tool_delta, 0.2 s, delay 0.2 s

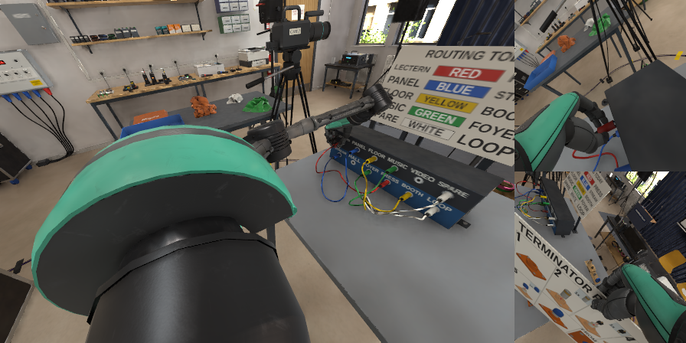R 623 107 -200, -6 100 -2, 41 5 91, 0, tips 16 40 125, 22 53 126, 3 50 123, -13 48 122, -27 49 108. L 282 370 596, 4 100 2, 55 0 -84, 11, tips 13 -33 125, 23 -58 126, 6 -60 125, -10 -43 56, -22 -42 50. Base. Head 69 37. Camera 479, -6 63 77, 100 9 0

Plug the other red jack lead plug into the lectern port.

R501499499500500500500t499533483i497475487m502492495r502496498 L474497501500500500510t499506500i500493500m500494500r500501501l500501501 B500500500 E500500
